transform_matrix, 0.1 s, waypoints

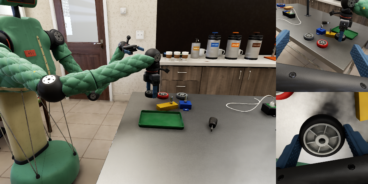R 935 22 62, 0 0 -100, 62 -79 0, 74. L 722 374 248, 77 -63 -7, -63 -76 -12, 110. Camera 1147 -857 419, -30 88 -36, 95 32 0
right matrix: 0.786 0.619 -0.002 0.935 0.619 -0.786 -0.002 0.022 -0.003 0.000 -1.000 0.062; gripper: 0.074
left matrix: -0.018 -0.634 0.773 0.722 -0.135 -0.765 -0.630 0.374 0.991 -0.115 -0.072 0.248; gripper: 0.110

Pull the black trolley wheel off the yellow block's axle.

right matrix: 0.730 0.684 0.002 0.934 0.684 -0.730 -0.002 0.022 0.000 0.003 -1.000 0.044; gripper: 0.064
left matrix: -0.019 -0.634 0.773 0.723 -0.135 -0.765 -0.630 0.374 0.991 -0.116 -0.072 0.248
